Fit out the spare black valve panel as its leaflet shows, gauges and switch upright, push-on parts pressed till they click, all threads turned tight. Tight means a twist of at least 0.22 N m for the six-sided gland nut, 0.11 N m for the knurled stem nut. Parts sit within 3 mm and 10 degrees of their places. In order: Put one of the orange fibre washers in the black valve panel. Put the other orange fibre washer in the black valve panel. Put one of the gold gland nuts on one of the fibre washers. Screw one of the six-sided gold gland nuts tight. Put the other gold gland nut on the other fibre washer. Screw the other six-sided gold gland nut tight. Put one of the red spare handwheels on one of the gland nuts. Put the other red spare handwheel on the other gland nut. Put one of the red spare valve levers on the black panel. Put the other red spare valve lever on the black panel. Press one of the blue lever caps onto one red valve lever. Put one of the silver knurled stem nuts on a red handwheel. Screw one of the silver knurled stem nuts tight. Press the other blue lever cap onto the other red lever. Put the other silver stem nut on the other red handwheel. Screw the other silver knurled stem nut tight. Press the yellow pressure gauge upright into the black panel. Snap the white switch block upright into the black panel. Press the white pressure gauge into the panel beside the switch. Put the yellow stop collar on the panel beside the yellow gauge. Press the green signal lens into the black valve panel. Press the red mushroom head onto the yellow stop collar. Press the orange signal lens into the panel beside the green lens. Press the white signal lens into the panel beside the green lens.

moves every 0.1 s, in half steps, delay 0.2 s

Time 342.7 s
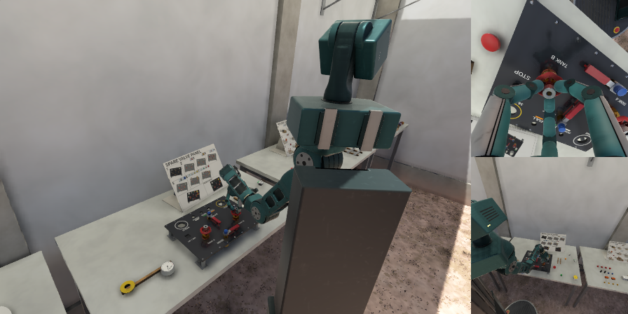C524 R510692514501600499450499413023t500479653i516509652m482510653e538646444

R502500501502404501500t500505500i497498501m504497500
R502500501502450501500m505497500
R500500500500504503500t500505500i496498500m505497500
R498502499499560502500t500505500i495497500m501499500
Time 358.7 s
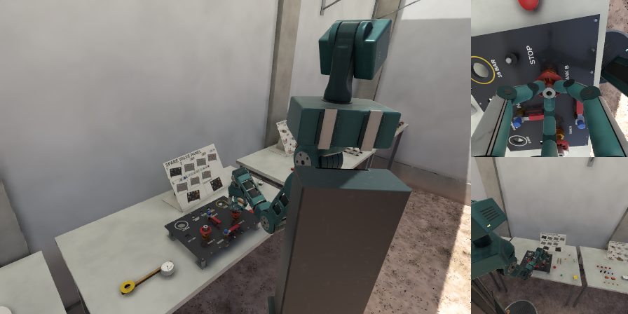C524 R510692514500600500494500400017t500483653i514508653m485509654e542649442

R500502500500608500500t500509495i489494493m512493493
R500500500498608499500t500512494i486492491m516491491
R499498502498608499500t500511495i487492493m515491492
R499498502498606499500t500509496i489494494m513493494
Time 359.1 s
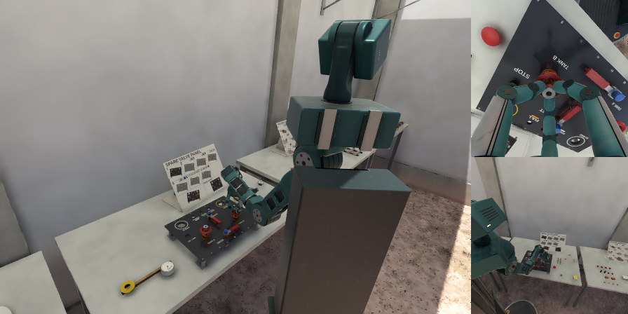C524 R509692514499600500425499433015t500484652i513508652m486508652e534643449

R502498501501576498500t500504499i495497498m505497498
Rt500499500i501500500m499500500
R502498501500474500500m499501500
R502500501499422502500t500498499i501501499m498501499
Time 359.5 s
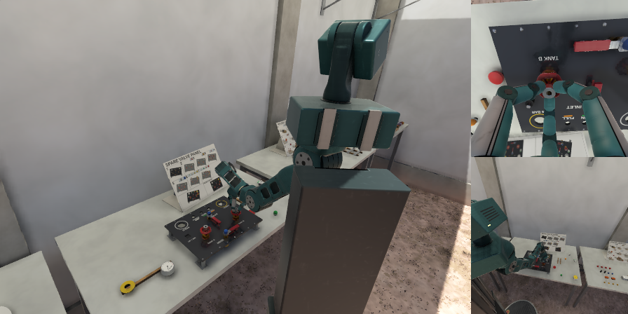C524 R509692514500600500402500481016t500484653i514508652m486508653e530637456

R501500498500394500500t500498499i501501499
R501500498500388500500t500497500i502501500m497502500
R500500500500388500500i502501500
R500500500502388501500
